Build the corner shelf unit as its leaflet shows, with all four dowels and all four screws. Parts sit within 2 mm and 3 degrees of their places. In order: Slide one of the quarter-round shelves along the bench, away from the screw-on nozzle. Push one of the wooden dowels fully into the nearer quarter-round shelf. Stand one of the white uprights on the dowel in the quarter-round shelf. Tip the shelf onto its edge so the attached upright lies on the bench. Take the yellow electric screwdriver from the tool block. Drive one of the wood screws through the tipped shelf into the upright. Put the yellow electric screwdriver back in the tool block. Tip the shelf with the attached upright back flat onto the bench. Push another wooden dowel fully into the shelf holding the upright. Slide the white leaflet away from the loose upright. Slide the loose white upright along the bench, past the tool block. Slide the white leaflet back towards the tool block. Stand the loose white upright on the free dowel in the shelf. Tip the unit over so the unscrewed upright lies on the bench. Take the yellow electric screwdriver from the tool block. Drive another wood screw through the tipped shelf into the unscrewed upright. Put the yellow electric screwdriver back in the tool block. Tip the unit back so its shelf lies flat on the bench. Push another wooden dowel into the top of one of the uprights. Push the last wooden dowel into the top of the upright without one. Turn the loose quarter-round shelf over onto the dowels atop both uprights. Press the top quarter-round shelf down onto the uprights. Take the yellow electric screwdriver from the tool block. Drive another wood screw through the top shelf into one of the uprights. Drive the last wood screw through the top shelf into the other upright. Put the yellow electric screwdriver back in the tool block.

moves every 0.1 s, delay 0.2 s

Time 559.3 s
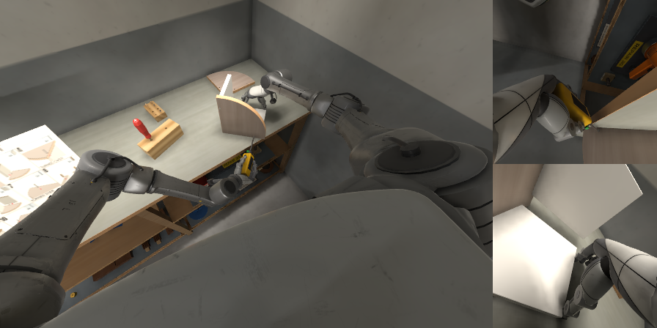C561 R509667433501599515405496531100t509493633i524605637m506612636r489613632e574595345 L500670349521504598452413514035t515474633i526423636m507422635r489433631e411595294 E476561

Ri502499500 Lt506453478r500497501
Lt506453478r500495501
Lt506453478
Ri502498501 Lt506453478r500501500
L501497509t506453478r500506498
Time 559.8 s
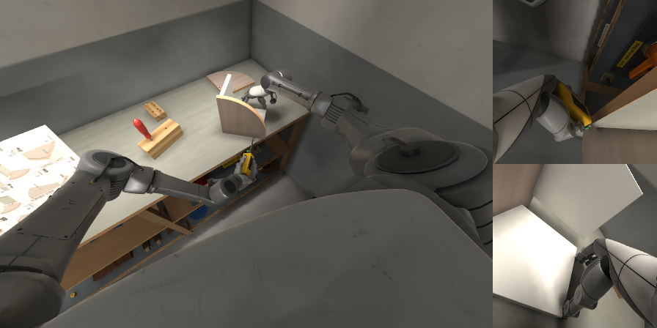C561 R510667433501599515405496531100t509493633i524606636m506612636r489613632e574595345 L500670350521504598452413514035t515474633i526423636m507422635r489432631e411595294 E476561

Ri502497501 Lt506453478
Ri502497500 Lt506453478r500501500
Ri502498500 L501497509t506453478r500497501
Ri502499500 Lt506453478r500496501
Lt506453478r500496501
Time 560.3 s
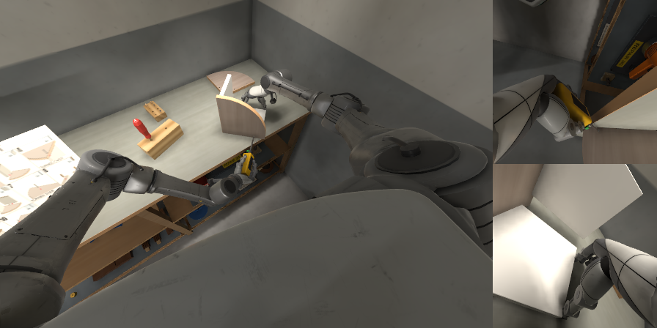C561 R509667433501599515405496531100t509493633i524605637m506612636r489613632e574595345 L500670350521504598452413514035t515474633i526423636m507422635r488436630e411595294 E476561

Lt506453478r500501500
Lt506453478r500504499
Ri502498501 Lt506453478r500504499
Lt506453478r500499500
Lt506453478r500496501
